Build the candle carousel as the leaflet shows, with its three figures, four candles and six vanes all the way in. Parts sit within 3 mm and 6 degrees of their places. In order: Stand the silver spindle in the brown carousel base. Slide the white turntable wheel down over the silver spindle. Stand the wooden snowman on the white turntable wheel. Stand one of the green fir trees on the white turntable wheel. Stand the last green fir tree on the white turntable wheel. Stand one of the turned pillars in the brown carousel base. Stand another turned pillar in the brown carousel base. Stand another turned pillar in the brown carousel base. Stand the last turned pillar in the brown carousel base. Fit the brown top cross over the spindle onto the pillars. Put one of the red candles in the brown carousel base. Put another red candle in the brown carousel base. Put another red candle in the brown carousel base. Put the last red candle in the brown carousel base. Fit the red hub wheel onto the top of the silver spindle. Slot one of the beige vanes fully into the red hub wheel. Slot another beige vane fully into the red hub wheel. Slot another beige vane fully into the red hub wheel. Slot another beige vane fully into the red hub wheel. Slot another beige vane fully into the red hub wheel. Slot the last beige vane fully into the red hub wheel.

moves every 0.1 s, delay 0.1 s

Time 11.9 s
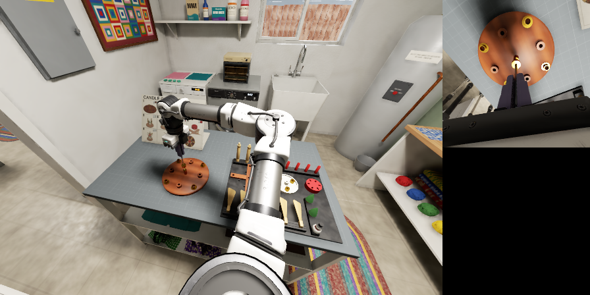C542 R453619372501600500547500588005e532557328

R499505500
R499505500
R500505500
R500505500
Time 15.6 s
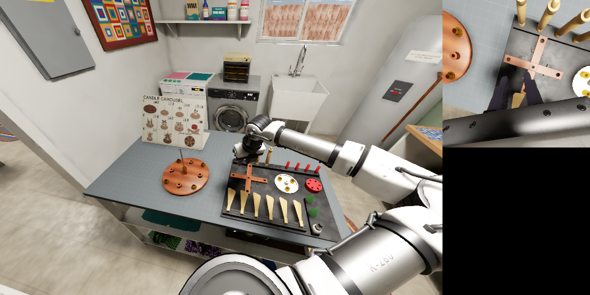C542 R526623360493596527597500525026e583557275

R562518492506519501500
R562519491506518500500
R561520492505516500500
R560521493505515500500e506519467
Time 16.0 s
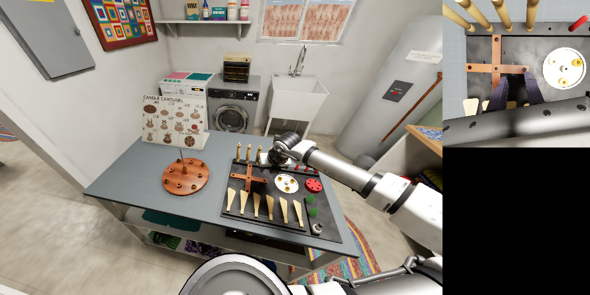C542 R552630356500593536600500499029e589562256

R556523495505514499500
R549524496504512499500
R535522499503508499500
R522517501502505499500
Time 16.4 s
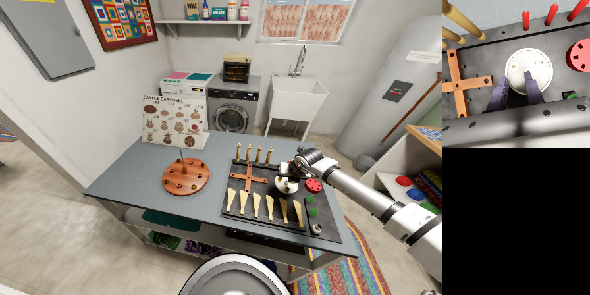C542 R574640354508591541598500481029e591570244

R510509501
R503503500500501500500
hold
hold
R500508501
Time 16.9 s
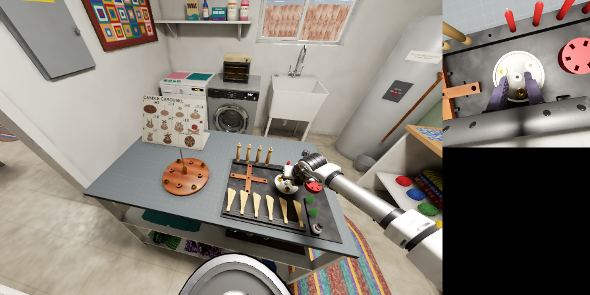C542 R578644354509590542597500478029e591573243

R500516501500500499500
R500518501
R500514500
R500508499
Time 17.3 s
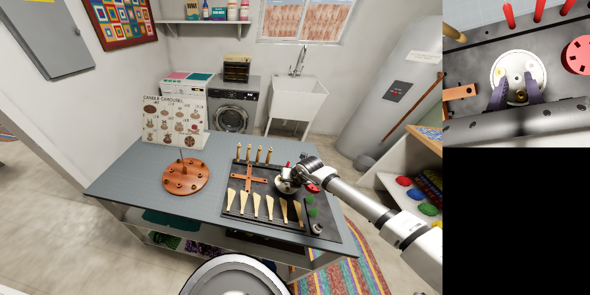C542 R578649355510590542597499478029e591575244

hold
hold
R501500500499500500471
hold
